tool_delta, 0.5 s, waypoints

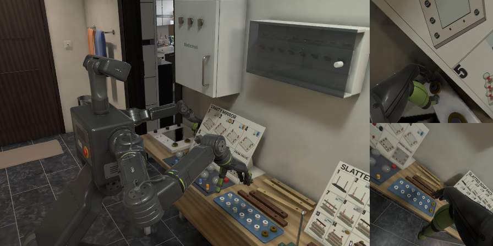R 166 624 923, -1 100 0, 84 1 55, 96, tips 15 -12 123, 21 106 124, 4 106 125, -13 107 122, -28 104 102. L 88 785 1692, 0 100 0, -93 0 -38, 40, tips 15 -20 124, 24 -74 125, 7 -75 125, -10 -41 59, -22 -40 54. Base. Camera 831, 0 38 92, 100 0 0

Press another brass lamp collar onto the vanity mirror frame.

R500500500500500500500t500500500 L513532466500500473502t500501500i500500500m500499500r500501506l501501505 B500500500
